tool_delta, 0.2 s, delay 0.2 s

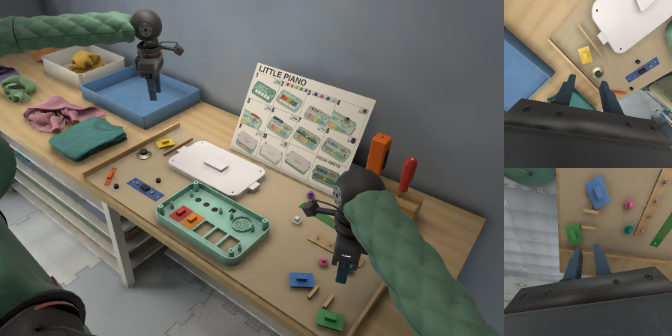R 192 672 562, 0 100 0, 30 0 95, 22. L -295 588 1194, 0 100 0, -5 0 -100, 45. Camera 802, 1 59 81, 100 -1 0

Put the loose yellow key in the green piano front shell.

R490497499500500503500 L504494509500500465488
